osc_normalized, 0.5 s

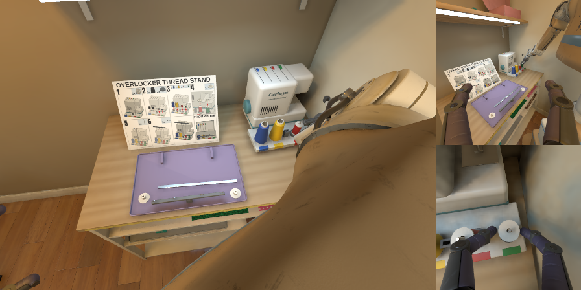R 161 -812 86, 37 -40 -84, -73 -68 0, 40, tips 0 -29 146, 0 28 147. L 346 110 392, 1 -99 -14, -100 -1 -2, 126, tips 0 75 146, 0 -74 147. Base. Head -48 52. Camera 64 -58 724, 41 -46 -79, -74 -67 0

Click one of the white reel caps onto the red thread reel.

[0.192, 0.252, 0.357, 0.010, 0.040, 0.045, 0.48, 0.000, 0.022, 0.000, 0.000, -0.026, -0.003, 0.000, 0.001, 0.000, 0.000, 0.000, 0.000, -1.00, 0.000, 0.000, 0.000, 0.000, 0.000, 0.000, 0.000, 0.000, 0.000, 0.000, 0.000]
